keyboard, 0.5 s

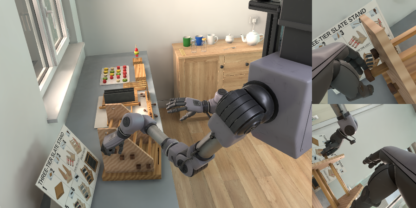R 53 798 1268, -84 51 17, -54 -76 -38, 96, tips 15 -12 123, 26 105 124, 5 106 125, -16 106 122, -40 102 103. L -245 871 1088, -1 99 14, 100 1 -1, 32, tips 15 -23 124, 23 -70 125, 5 -70 125, -11 -40 66, -27 -38 59. Base. Camera 1083, -3 50 87, 100 6 0

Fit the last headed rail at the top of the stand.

L> d21 w10 x1
